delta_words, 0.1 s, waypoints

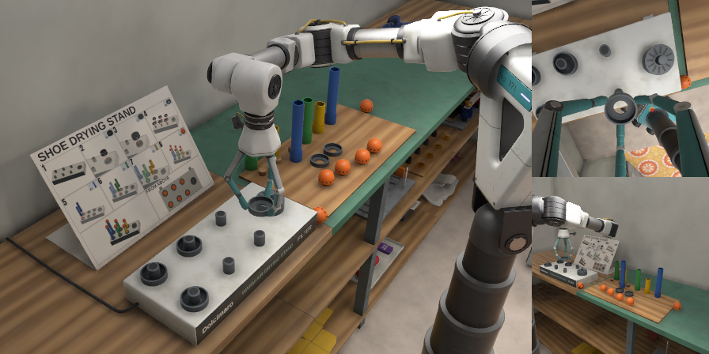R -5 748 938, 2 100 -1, 99 -2 13, 52, tips 0 -32 199, 28 17 199, -28 17 199. Base. Camera 1742, 1 58 81, 100 -1 0

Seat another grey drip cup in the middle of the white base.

R left 42 down 11 near 57 ccw 2 tipleft 1 close 14t500511498i486492496m514492496 B500500500
